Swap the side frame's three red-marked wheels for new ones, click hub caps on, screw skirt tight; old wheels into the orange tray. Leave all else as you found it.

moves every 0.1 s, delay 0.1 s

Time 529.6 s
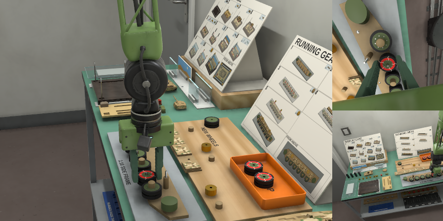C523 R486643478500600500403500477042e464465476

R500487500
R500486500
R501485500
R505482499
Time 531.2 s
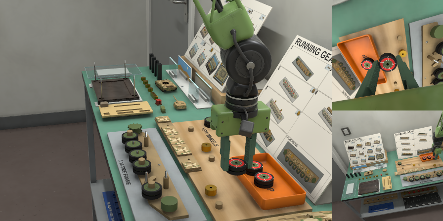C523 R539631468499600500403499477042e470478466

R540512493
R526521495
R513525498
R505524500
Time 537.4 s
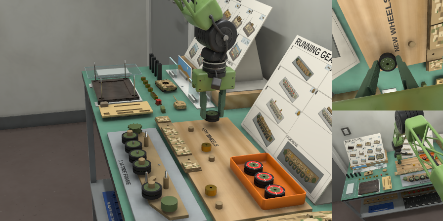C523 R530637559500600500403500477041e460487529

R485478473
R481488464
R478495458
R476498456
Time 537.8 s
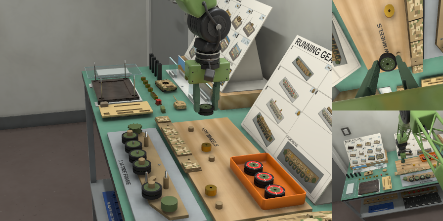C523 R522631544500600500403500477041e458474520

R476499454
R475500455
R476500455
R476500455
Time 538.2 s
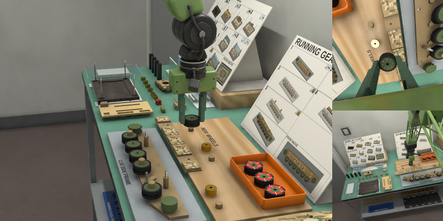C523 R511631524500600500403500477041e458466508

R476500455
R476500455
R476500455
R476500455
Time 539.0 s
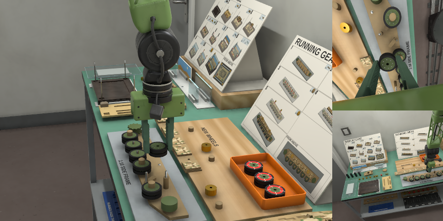C523 R491631487500600500403500477041e459457485

R487508477
R492509487
R497509494
R500506499
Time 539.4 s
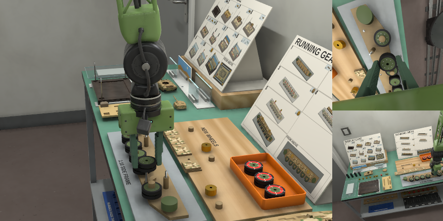C523 R486635478500600500403500477041e461458476

hold
R500500500
hold
hold
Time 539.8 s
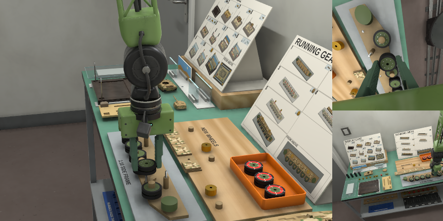C523 R486636478500600500403500477041e461459476

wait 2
R500502500
R500504500
R500505500
R500505500
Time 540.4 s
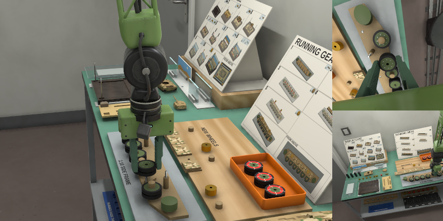C523 R486637478500600500403500477041e462461476

R500505500
R500505500
R500505500
R500506500
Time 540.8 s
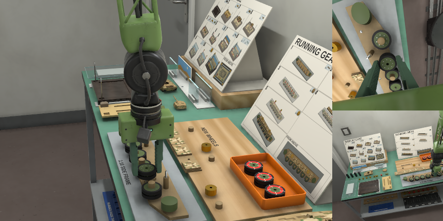C523 R486639478500600500403500477041e463463476

R500506500
R500505500
R500505500
R500506500
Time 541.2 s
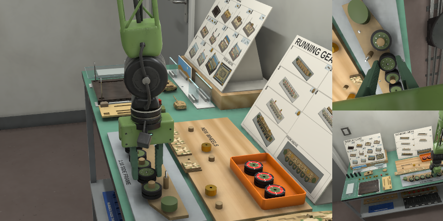C523 R486641478500600500403500477041e464465476

R500504500
hold
hold
R500501500500500500512
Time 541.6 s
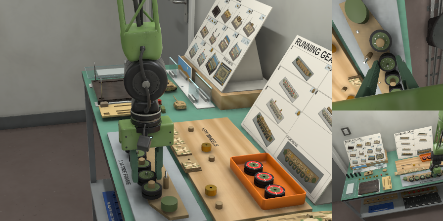C523 R486643478500600500403500477041e464466476

hold
hold
hold
R500495500
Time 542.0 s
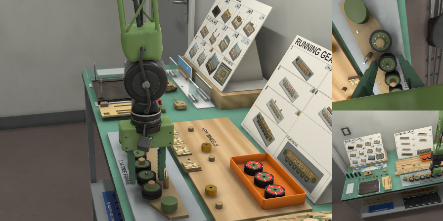C523 R486643478500600500403500477053e465466476

R500488500
R501482500
R503478498
R511481494
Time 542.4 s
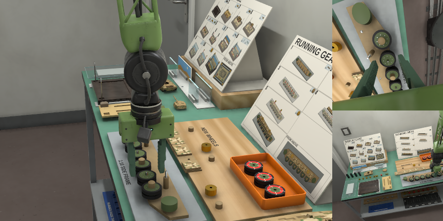C523 R487636478500600500403500477053e461460476

R523487488
R533494482
R540498478
R544499476
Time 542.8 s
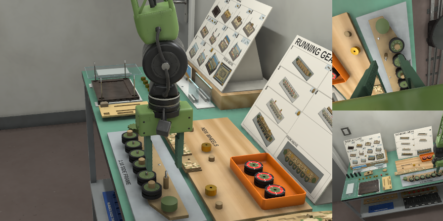C523 R500632470500600500403500477053e462460469

R545500476
R542504477
R539509479
R531514484
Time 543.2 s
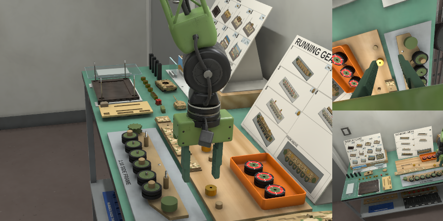C523 R517633461499600500403499477053e465465463

R518517490
R508515495
R503511499
R501506500
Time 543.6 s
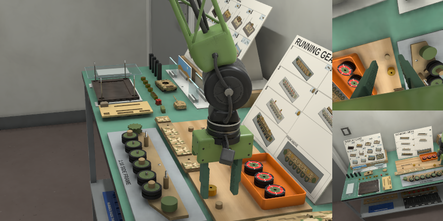C523 R524640457500600500403500477053e469475459

hold
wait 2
R500500500500500500472
hold
hold
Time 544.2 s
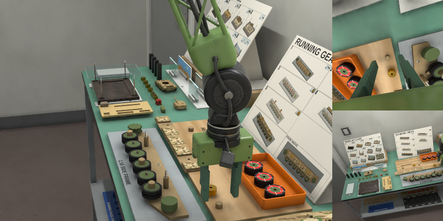C523 R524641457500600500403500477050e469476459

hold
hold
hold
R500503500
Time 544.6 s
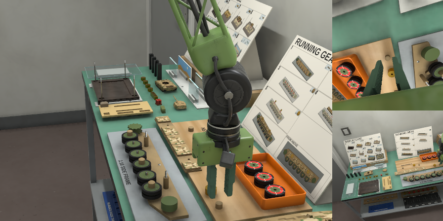C523 R524641457500600500403500477025e469476459

R500509500
R500513500
R500515500
R500513500
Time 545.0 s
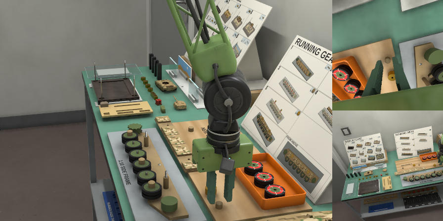C523 R524646457500600500403500477025e471480459

R500508500
R500503500
R500501500
hold
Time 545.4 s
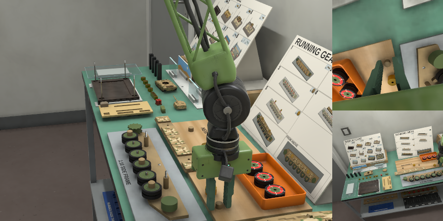C523 R524648457500600500403500477025e471482459

hold
hold
R500500500500500500475
hold
hold
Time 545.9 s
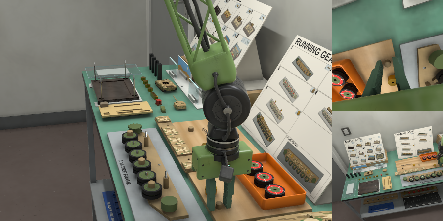C523 R524648457500600500403500477020e471482459

hold
hold
hold
R500496500
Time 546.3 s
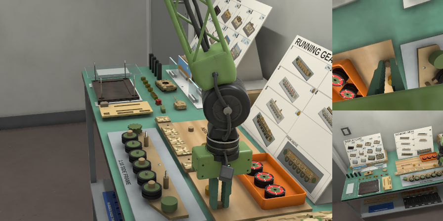C523 R524648457500600500403500477014e471482459

R500489500
R498481501
R496473502
R488472507
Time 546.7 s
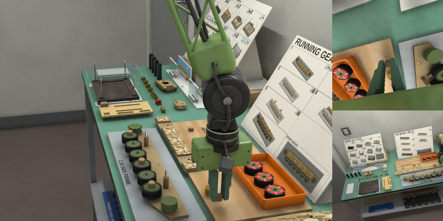C523 R523640457500600500403500477014e469475459

R478477513
R468486518
R461493521
R458498522500500500500
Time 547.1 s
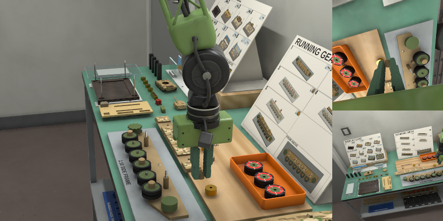C523 R510633465500600500403500477014e464464465

R457500523
R459502522
R462503520
R469505517
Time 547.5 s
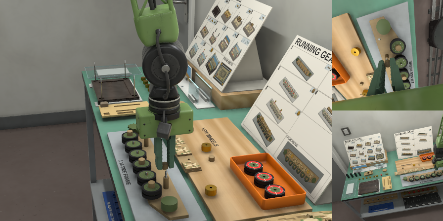C523 R492634475501600500403501477014e461459473

R479509511
R489510506
R496508502
R500504500
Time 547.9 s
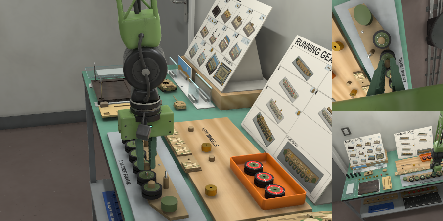C523 R486637478500600500403500477014e462461476

hold
hold
R500500500
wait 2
R500501500
R500503500
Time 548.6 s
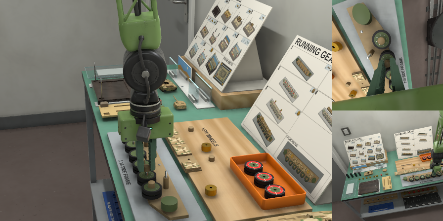C523 R486638478500600500403500477014e462461476

R500504500
R500505500
R500505500
R500505500
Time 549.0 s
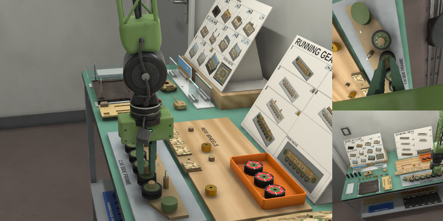C523 R486640478500600500403500477014e463463476

R500504500
R500505500
R499506500
R500506500
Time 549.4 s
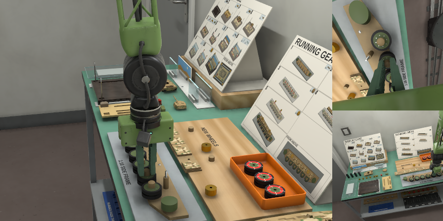C523 R486640478500600500403500477014e463464476

hold
R500505500
R500502500
R500501500
hold
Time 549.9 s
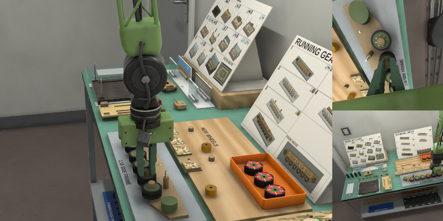C523 R486640478500600500403500477014e463464476

hold
R500501500500500500511
hold
hold
hold
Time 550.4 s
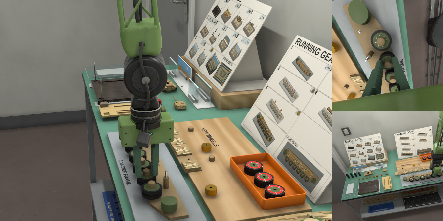C523 R486641478500600500403500477025e464464476

R500495500
R500489500
R503485503
R511486509
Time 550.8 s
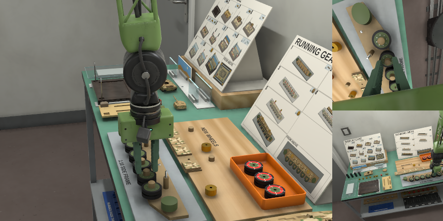C523 R487637478500600500403500477025e462460476

R521489516
R530493523
R536497528
R538500530
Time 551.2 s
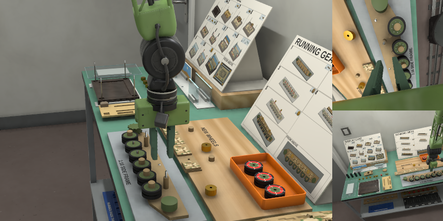C523 R499633488500600500403500477025e461461483

R539500530
R540500530
R538503529
R535507528
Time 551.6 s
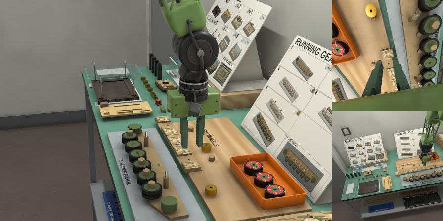C523 R516634501500600500403500477025e463468492

R528511522
R518514513
R509513506
R504509503
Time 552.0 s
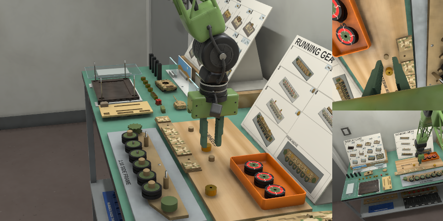C523 R525639507500600500403500477025e466477496

R501505501
hold
hold
R500500500
hold
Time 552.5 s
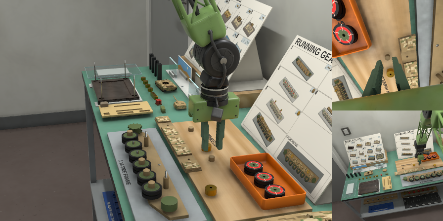C523 R525640508500600500403500477025e467478496

R500504500
R500510500
R500514500
R500515500
R500512500
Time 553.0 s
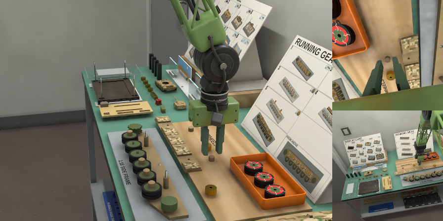C523 R525645508500600500403500477025e468482496

R500508500
R500504500
hold
hold
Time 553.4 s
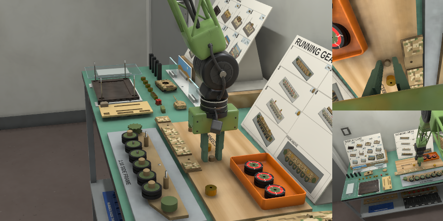C523 R525648508500600500403500477025e469484496

R500500500
hold
R500500500500500500475
hold
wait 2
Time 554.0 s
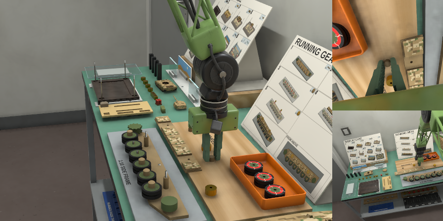C523 R525648508500600500403500477015e469484496

hold
hold
R500496500
R500489500
R499480500
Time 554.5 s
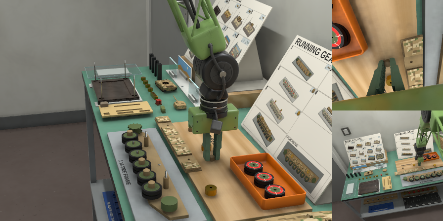C523 R525647508500600500403500477014e468482496

R497472500
R488472499
R474478497
R462487496
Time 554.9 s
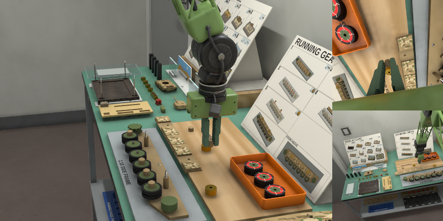C523 R521636507501600500403501477014e464470496

R455494495
R451498495
R450499494
R450501494
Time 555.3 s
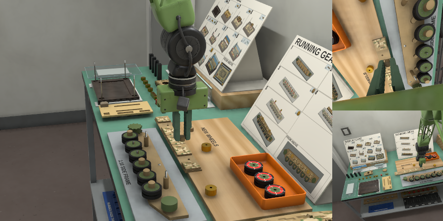C523 R501633505501600500403501477014e459461497

R453503495
R462505496
R473508498
R485510499
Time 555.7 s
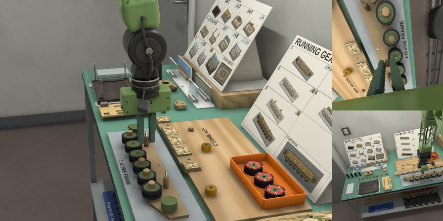C523 R483634503501600500403501477014e458459498

R495509500
R499505500
R500502500
hold
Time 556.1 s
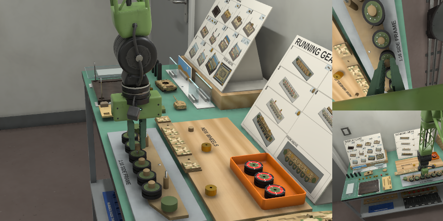C523 R480638503500600500403500477014e459461498

hold
R500501500
R500502500
R500503500
R500504500
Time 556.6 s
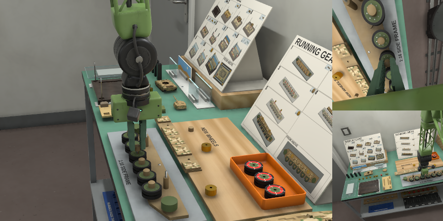C523 R480638503500600500403500477014e459462498

R500505500
R500505500
R500505500
R500505500
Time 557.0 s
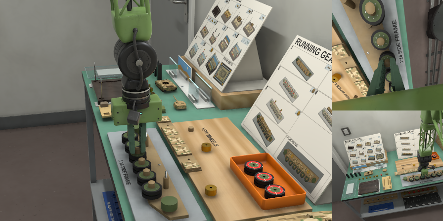C523 R480640503500600500403500477014e460463499

R500506500
R500506500
hold
hold
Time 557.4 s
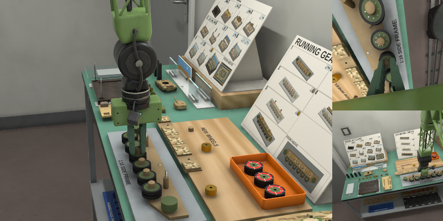C523 R480640503500600500403500477014e460463499

R500504500
R500501500
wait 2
R500501500500500500511
hold
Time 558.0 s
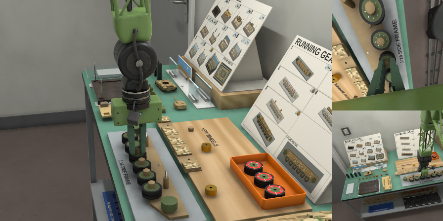C523 R480640503500600500403500477014e460463499

hold
hold
R500496500
R500489500
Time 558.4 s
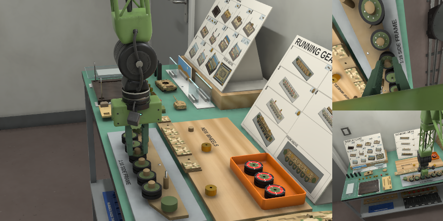C523 R480641503500600500403500477025e460464499

R503484504
R508485511
R515490521
R523494530
